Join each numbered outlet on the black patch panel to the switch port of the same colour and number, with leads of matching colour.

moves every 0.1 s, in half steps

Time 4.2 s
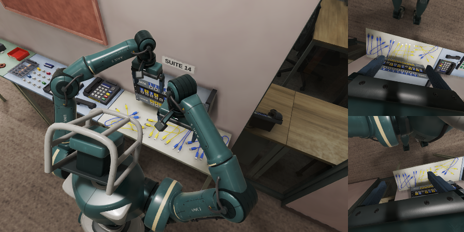C554 R505648340501600500410500543110e539627281 L476658403500600500409500542110e411624371

hold
B501503500
B505510499
B510518498
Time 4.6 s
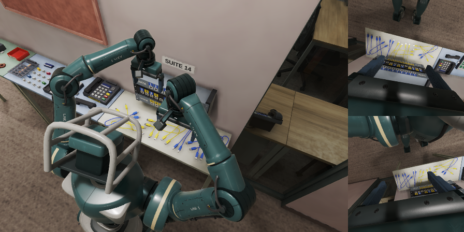C554 R504648341500600501410500543110e538627282 L475658404500600501409500542110e410624373

B513524498
B514527498
B513525498
B510518498
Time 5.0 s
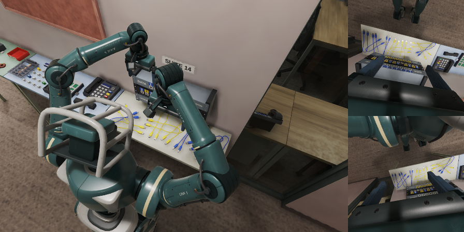C554 R496648351501600500410500543110e531627292 L467658415500600500410500543110e403624383

B505509499
hold
hold
hold
